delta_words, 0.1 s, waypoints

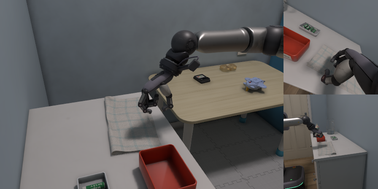R 44 383 562, 14 94 -33, -99 10 -13, 15, tips 14 20 90, 14 59 91, 5 37 62, -8 33 56. Camera 1240, 0 50 87, 100 0 0

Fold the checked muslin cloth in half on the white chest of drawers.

R left 25 up 56 away 55 tipaway 1 ccw 4 close 1t500500500i500500500m500499500r500500500
